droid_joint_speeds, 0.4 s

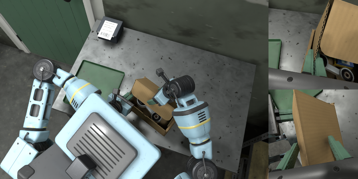R joints 138 18 -73 71 -67 95 -24, 565 -27 192, -7 42 -91, 99 -7 -11, 70. L joints 143 30 -96 130 -135 90 101, 535 79 127, 86 -4 -51, -4 -100 2, 2. Torso joints 288. Base. Camera 209 -174 1161, 31 23 -92, 57 -82 -1

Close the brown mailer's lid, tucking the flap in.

[0.00, 0.00, 0.00, 0.00, 0.00, 0.00, 0.00, 0.36, 0.00, 0.01, 0.00, 0.00, 0.00, -0.01, 0.00, 0.87, 0.000, 0.000, 0.000, 0.000]
